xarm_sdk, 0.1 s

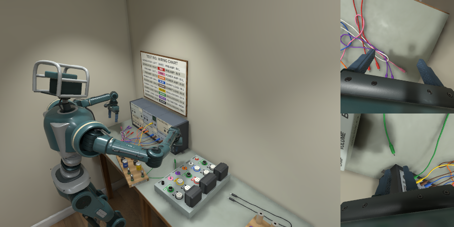R 565 -256 915, 25 30 -92, -75 66 1, 28. L 460 394 958, -21 -1 -98, -2 100 0, 98. Base. Camera -243 -1115 1779, 60 66 -44, 73 -68 -2
right.set_servo_cartesian([565.3, -256.1, 914.6, 179.6, 22.8, -131.2])
right.set_gripper_position(219)
left.set_servo_cartesian([460.2, 393.9, 958.1, -179.9, -11.9, -178.9])
left.set_gripper_position(759)
base.move(0.0, 0.0, 0.0)

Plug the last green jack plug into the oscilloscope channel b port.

right.set_servo_cartesian([565.8, -263.5, 886.8, 179.9, 22.7, -128.1])
left.set_servo_cartesian([460.4, 393.7, 958.2, -179.9, -11.9, -178.9])
